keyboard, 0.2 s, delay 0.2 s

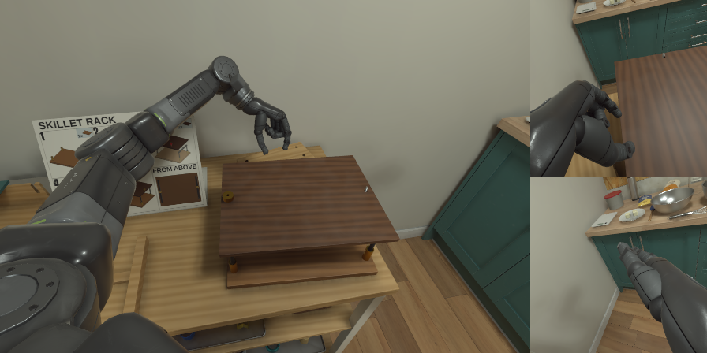R 471 347 228, -18 57 80, 98 0 22, 30, tips 56 104 74, 26 144 97, 5 153 102, -18 145 97, -40 122 85. L 26 407 550, 15 89 -43, -95 2 -31, 24, tips 15 -19 125, 15 -74 126, 7 -43 74, -10 -40 66, -21 -39 60. Base. Head 32 43. Camera 1129, 0 68 73, 100 0 0

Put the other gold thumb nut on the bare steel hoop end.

L> d16 f27 w26 i1 q11
